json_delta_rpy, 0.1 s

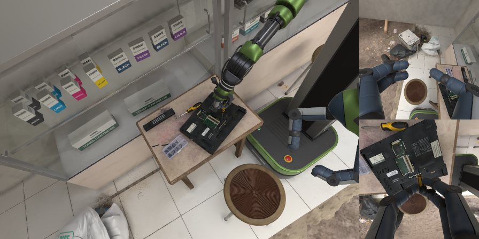R 438 -174 815, -4 -6 -100, -100 -4 4, 0, tips 0 -8 144, 12 14 146, -12 6 147. L 558 202 1234, 76 0 -64, 1 -100 1, 38, tips 0 28 129, 12 -27 130, -12 -27 130. Camera 734 207 1608, -10 -48 -87, -84 51 -18

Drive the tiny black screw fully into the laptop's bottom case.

{}
